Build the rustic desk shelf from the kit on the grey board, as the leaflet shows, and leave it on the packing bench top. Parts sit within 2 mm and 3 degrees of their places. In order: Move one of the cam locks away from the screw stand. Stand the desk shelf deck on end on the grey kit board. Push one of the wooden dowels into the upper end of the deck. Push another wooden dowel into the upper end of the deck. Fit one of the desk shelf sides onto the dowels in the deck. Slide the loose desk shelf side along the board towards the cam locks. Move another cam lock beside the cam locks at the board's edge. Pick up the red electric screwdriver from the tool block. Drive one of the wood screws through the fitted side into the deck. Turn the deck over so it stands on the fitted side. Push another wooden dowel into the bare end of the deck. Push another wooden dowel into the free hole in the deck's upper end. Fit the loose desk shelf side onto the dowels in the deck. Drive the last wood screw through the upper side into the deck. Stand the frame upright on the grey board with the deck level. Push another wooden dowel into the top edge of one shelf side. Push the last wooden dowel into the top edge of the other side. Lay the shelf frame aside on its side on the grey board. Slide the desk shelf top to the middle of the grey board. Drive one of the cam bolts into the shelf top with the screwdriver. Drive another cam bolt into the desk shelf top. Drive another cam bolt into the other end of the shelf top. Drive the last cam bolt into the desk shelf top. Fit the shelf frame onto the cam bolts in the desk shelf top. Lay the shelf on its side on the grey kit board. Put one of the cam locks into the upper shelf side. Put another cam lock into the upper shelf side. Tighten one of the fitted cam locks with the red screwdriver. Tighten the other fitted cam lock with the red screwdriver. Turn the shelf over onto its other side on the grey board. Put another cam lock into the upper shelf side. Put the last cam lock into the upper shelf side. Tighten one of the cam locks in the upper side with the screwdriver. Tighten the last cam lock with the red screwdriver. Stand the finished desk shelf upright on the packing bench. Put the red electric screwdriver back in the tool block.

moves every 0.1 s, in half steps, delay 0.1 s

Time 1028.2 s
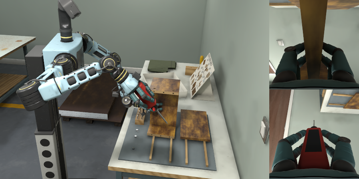C526 R518631502574567496505500600035t519474629i519525630m481525630r481475630e410618483 L545713632598499480520499598009t518512629i519487631m481487631r481512630e463662693

L505500408499510502500 B500517522
L506500413499510502500 B500516521
L506500415500510500500 B500515520
L504500420500510500500e513504441 B500514519
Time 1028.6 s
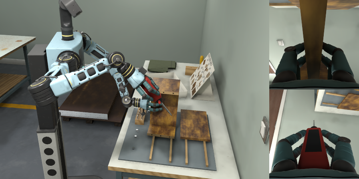C526 R524631517574567501499500600035t519474629i519525630m481525630r481475630e417618491 L545713632598500480520500598009t518512630i519487631m481487631r481512630e459664693

L505500427500510500500 B500513517
L503500433500508500500 B500512515
L503500441500508500500 B499510513
L501500447 B500509512
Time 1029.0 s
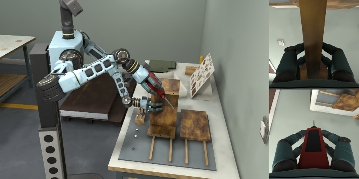C526 R528631529574567505494500600035t519474629i519525630m481525630r481475630e422618496 L545713632598499480520500598009t518512630i519487631m481488631r481512630e457665692

L501500455500506500500 B500507510
L499500465 B500506507
L500500475 B500504505
hold
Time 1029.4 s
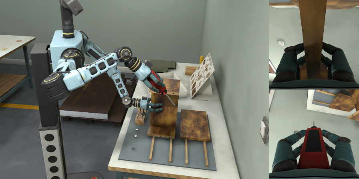C526 R530631535574567506491500600035t519474629i519525630m481525630r481475630e424618500 L545713631598499480520500598009t518512630i519487631m481488631r481512631e455666691

L498500493500502500500
L497500497
hold
Rt500529489i500454468m500456474r500545470
